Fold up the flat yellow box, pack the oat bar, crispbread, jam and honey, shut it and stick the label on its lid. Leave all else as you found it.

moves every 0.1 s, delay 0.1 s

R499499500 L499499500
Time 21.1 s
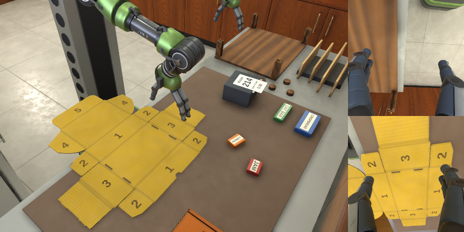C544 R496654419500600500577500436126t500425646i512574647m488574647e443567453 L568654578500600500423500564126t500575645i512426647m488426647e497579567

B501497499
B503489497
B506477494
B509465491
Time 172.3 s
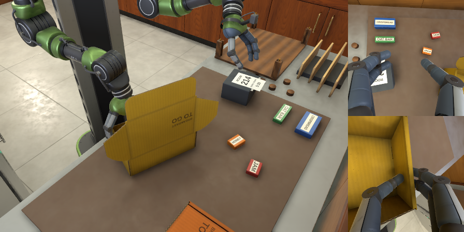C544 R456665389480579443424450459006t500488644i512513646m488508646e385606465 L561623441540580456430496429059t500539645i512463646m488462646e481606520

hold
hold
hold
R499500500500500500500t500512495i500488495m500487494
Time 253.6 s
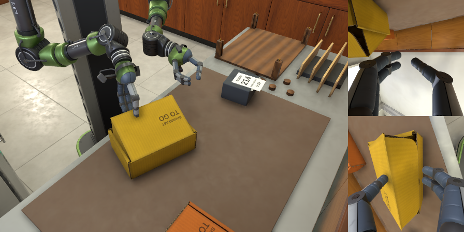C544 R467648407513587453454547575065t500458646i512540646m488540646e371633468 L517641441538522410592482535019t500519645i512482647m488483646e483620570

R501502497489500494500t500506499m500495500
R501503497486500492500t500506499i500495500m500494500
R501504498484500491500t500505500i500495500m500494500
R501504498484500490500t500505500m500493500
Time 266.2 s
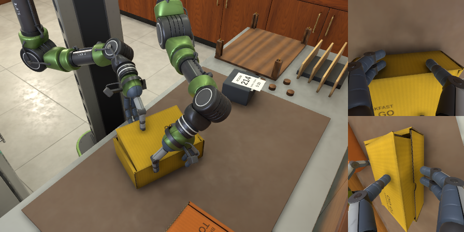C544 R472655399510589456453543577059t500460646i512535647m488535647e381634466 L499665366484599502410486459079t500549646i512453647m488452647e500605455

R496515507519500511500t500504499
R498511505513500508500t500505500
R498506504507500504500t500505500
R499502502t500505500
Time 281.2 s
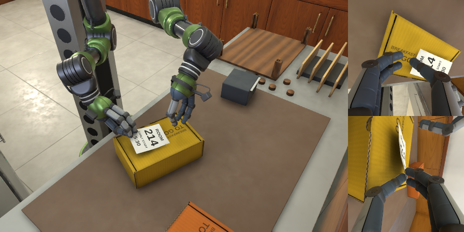C544 R468650384577543453536410478000t500493645i512506647m488507646e431628491 L504647395487598484438479424012t500515646i512486647m488486647e491602498

R500499501
R500499501
hold
hold
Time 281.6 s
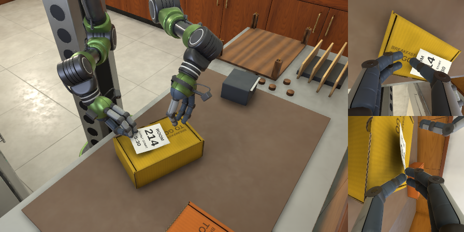C544 R469650384577543453536410478000t500493645i512506647m488507646e431628491 L504647395487598484438479424012t500515646i512486647m488486647e491602498

R499505501503500505500 L484502490
R499510500506500510500 L469505480
R499510500506500510500 L457510471
L455514471
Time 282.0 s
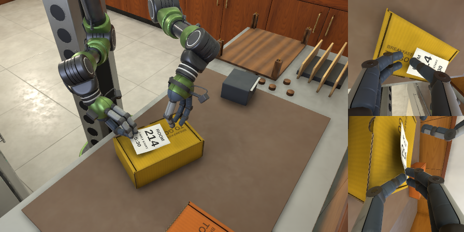C544 R468652384575549455542413475000t500493645i512506647m488507646e429629488 L499648391487598484438479424012t500515646i512486647m488486647e489599494

L461518476
L470522483
L482522492
L491519497
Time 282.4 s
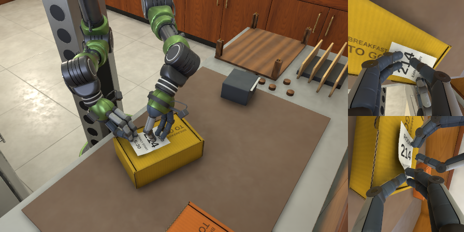C544 R468653384573553456545415473000t500493645i512506647m488507646e429629487 L486654382487598484438480424012t500515646i512486647m488486647e484593488

L498512500
hold
Rt500506498 L499509502i500498501
hold
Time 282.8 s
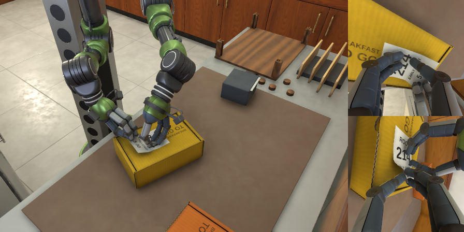C544 R469653384573553456545415473000t500492646i512505646m488507646e429630487 L485657382487598484438479424011t500516646i512487645m488487646e484591487

Li500497502m500498502
Li500496502
Rt500503498i500498499m500498499 L499510502m500497502
Rt500500499i500499500m500499500 L499514502
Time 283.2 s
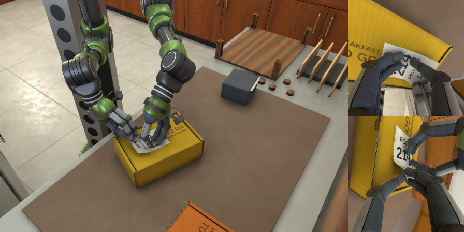C544 R468653384573553456545415473000t500492646i512505646m488507646e429630487 L486657382487598484438479424011t500516646i512487645m488487645e484591487

Rt500498500i500502500m500502500 L499515502i500495503
Rt500498500i500504500m500503500 Lm500496503
Rt500497500i500505500m500504500 L498515502i500493504
Rt500494499i500509500m500508500
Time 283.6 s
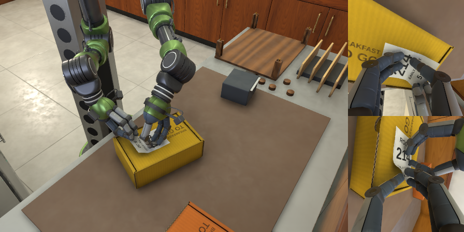C544 R468653384573552456545415473003t500488646i512507646m488509646e429630487 L486657382487598484439479424010t500516646i512489645m488488645e484590486

Rt500494499i500508500m500506500 Li500492505m500494505
Rt500496498 Li500491505
R496500499 Li500490505m500493505
R491500499 L498515502i500489505m500492504
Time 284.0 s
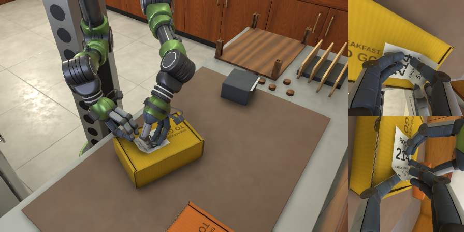C544 R469653384573552456545415473017t500481646i512515646m488515646e429630487 L486657382487598484439479424010t500516646i512489645m488488646e484591486

R487500500t500500499 Lm500492504
R484499500501500501500t500502499 Li500488505m500491504
R482498501
R480497501t500505498 Li500486506m500489505
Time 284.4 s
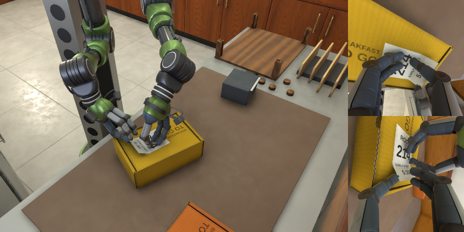C544 R466653384573552456545415473020t500479646i512516646m488515646e430630487 L485657381487598484439479424009t500516646i512490645m488489645e484591486

R480497501 Li500484507
R480497502t500506498 Li500481507m500485506
R482497502t500507497 Li500478507m500483506
Li500476508m500480507
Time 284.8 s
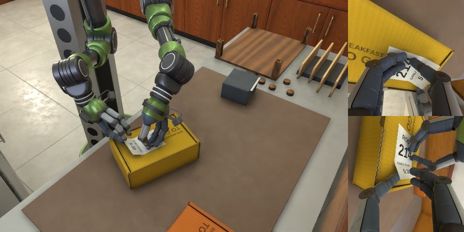C544 R461653383573553456545415473017t500482646i512516646m488515646e433630487 L484657381487598483438478424005t500516646i512494644m488493644e484590486

Rt500501500 Li500474508m500479507
Rt500498501 Li500473507m500478507
Rt500498502 Li500472507m500477507
Li500471506m500477506
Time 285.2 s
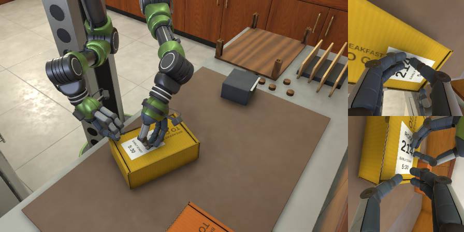C544 R458653384573553456545415473015t500484645i512516646m488515646e433630486 L484657380487598482438478424007t500516646i512492645m488491645e484590486

Li500470506m500476506
Li500469506m500475506
Li500469506m500474506
Li500469506m500474506
R502500500 Li500469506m500474506
R503500500 Lm500474505
Li500469506m500473505
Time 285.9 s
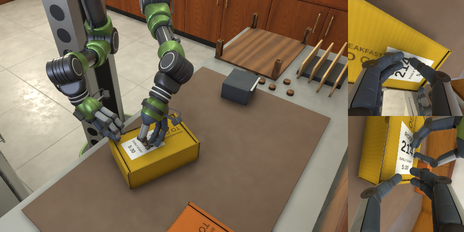C544 R458653384573553456545415473015t500483646i512516646m488515646e433630486 L484656380487598482438478424011t500516646i512487646m488488646e484590486

hold
R502500500 Li500469506
Li500469506m500474505
Li500468505
R500499500t500497500i500502500m500503500 Lm500474505
R487493502498502497500t500489500i500511500m500511500
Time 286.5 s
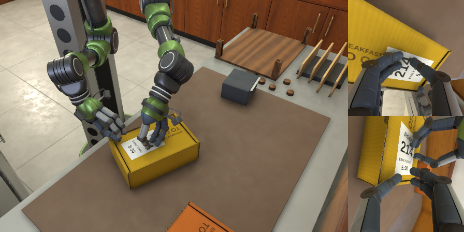C544 R459653384573553456545415473015t500483646i512516646m488516646e433630486 L484656380487598482438478424013t500516646i512486646m488485646e484590486

R470484502496504494500t500481500i500519500m500519500 Li500469505
R465480487496508494500t500481500i500520500m500519500 L504512509
R471480466497511497500 L504506509
R481483447499513499500i500507500 L504500508m500477505
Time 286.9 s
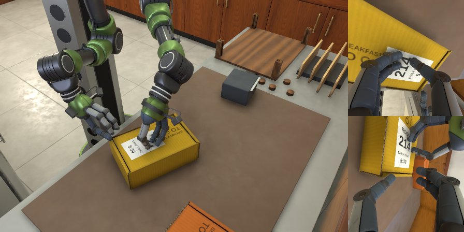C544 R450648382573547450539412473051t500465646i512533647m488533647e438630483 L484656380487598482438478424016t500516646i512483647m488482647e484591486

R485484438500514500500 L501496506i500474504
R486484436500514500500 L486495501498501503500i500481503m500487502
R486484438500514500500 L467495496493502507500i500489502m500495501
R489487454500511500500 L464502495492503508500i500498501m500505499
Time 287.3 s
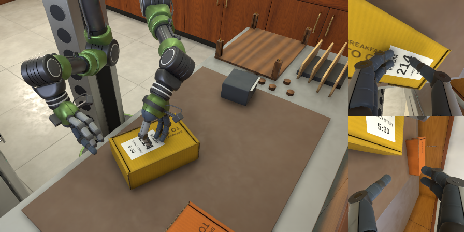C544 R445643361564547440534412468059t500461646i512538647m488537646e432634465 L483654380486597482438478425035t500516646i512462651m488464651e483594488

R493492475 L474513498i500507500m500517497
L488517501i500512500m500519496
L495516503i500517499
L496510503i500519498m500508498
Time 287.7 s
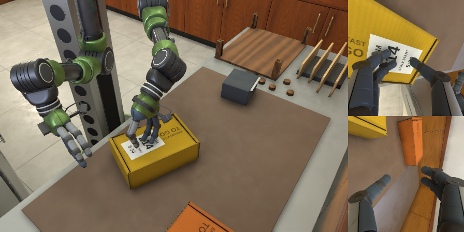C544 R443640352560547435532412465059t500461646i512538647m488537646e431634459 L476654378482596477438471427026t500516646i512466650m488480648e481594488

L495502501i500516498
L489492492496500505500i500511498m500502499
L481486482492500508500i500508498
L481494482491500508500i500503499
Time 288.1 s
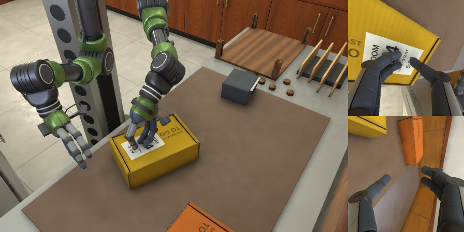C544 R443641351560547435532412465059t500461646i512538647m488537646e431634459 L474654377479595475439468428013t500516646i512485648m488485647e480594487

L487510489i500499499
L495517497
Li500498500
L500499501
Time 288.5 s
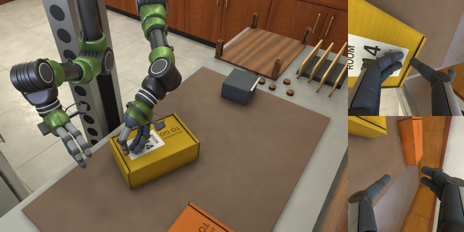C544 R443640352560547435532412465059t500461646i512538647m488537646e431634459 L470656372474591469441460430012t500516646i512487646m488486646e480587483

L500491503i500497501
L497487511m500498501
L494484521
L492492527
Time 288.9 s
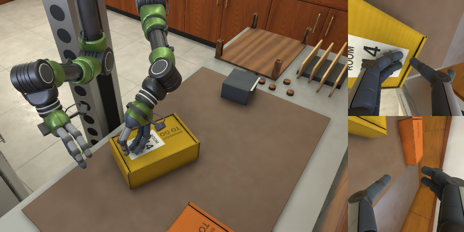C544 R443641352560547435532412465059t500461646i512538647m488537646e431634459 L470654373474591469441460430013t500516646i512485646m488486646e479595488

L493507521
L496517511
L499516504
L500506501
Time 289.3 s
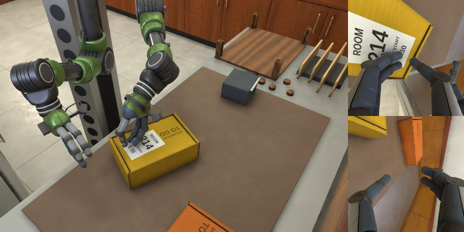C544 R443640352560547435532412465059t500461646i512538647m488537646e431634459 L468656379474591469441460430013t500516646i512485646m488485647e478602493

L500495501i500499501
L507490505
L523489511
L539491519
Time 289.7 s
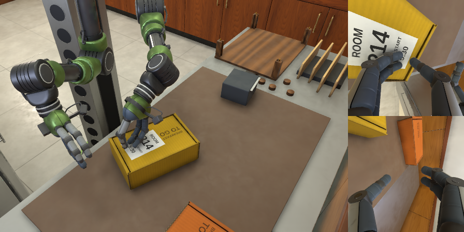C544 R443640352560547435532412465059t500461646i512538647m488537646e431634459 L469655380474591469441460430013t500516646i512485647m488486647e479603495

L549493523
L544499521
L529509513
L512515507
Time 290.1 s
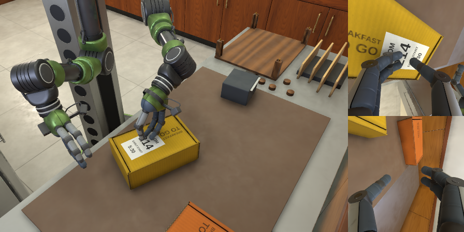C544 R443640352560547435532412465059t500461646i512538647m488537646e431634459 L483653386474591469441459430013t500516646i512485647m488485647e485606499

L502512503
L500503501
L499494501
R500499501 L501481501t500507500i500490501m500491501
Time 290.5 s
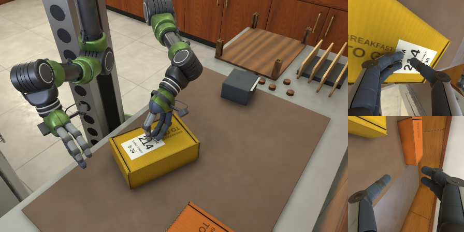C544 R443640352560547435532412465059t500461646i512538647m488537646e431634459 L485656387474591469441459431012t500516646i512487646m488486646e486606499

L504462500501500499500t500516500i500480500m500482500
L511453508502500498500t500519500i500480500m500481500
L521456522504500496500i500487500
L530466538507500494500
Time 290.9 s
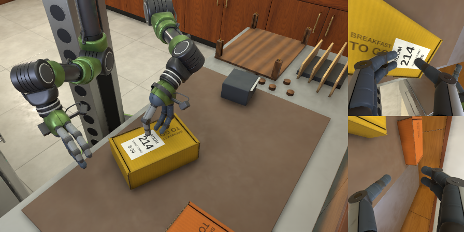C544 R443640352560547435532412465059t500461646i512538647m488537646e431634459 L487645388475592470440461430045t500531646i512469647m488470647e487606500

L535473546508500493500
L537476550509500493500
L537478550509500493500
L532481544508500494500
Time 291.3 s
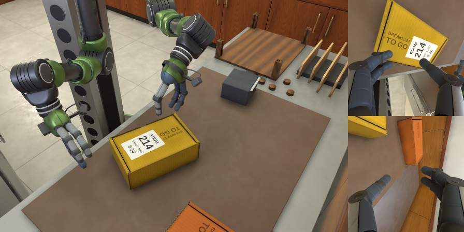C544 R443640352560547435532412465059t500461646i512538647m488537646e431634459 L499636402482596478438472427053t500536646i512466647m488466647e490610506

L520488529
hold
hold
L500499501501500499500
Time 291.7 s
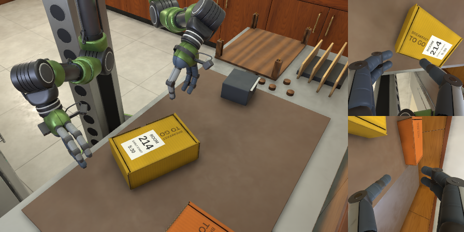C544 R443640352560547435532412465059t500461646i512538647m488537646e431634459 L506632411486598484437478426053t500536646i512466647m488465647e491611508

hold
hold
hold
hold
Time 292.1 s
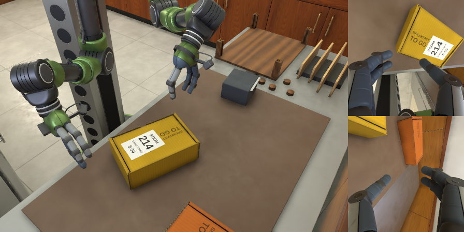C544 R443640352560547435532412465059t500461646i512538647m488537646e431634459 L506632411487598484437480425053t500536646i512466647m488465647e491611507

R499499501 L499499502
R497499502 L499499503
hold
hold
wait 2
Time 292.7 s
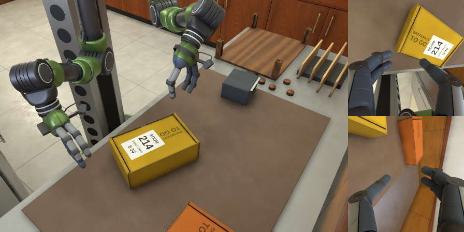C544 R442640352560547435532412465059t500461646i512538647m488537646e431634459 L506632412487598484437480425053t500536646i512466647m488465647e491611508

hold
hold
hold
hold
